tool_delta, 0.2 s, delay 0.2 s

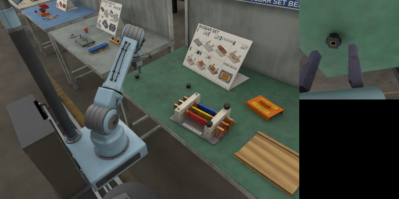R -164 758 1234, 0 100 0, 57 0 -82, 48. Camera 824, -8 63 77, 99 12 0

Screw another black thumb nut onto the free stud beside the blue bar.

R497483513500500483500
